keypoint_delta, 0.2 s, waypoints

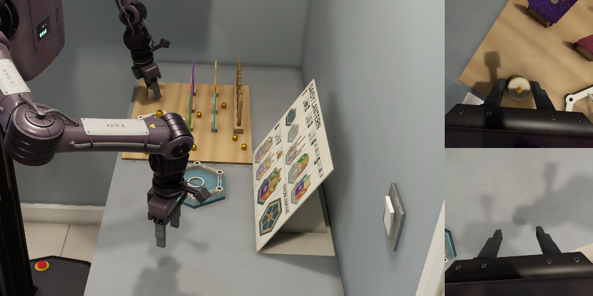R -81 1028 1148, -1 100 0, -37 0 -93, 64. L -179 1091 1912, 23 97 13, 50 0 -87, 51. Base. Camera 1123, 2 57 82, 100 -4 0

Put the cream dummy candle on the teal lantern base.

R500500500 L501500501483500528515500471 B500500500
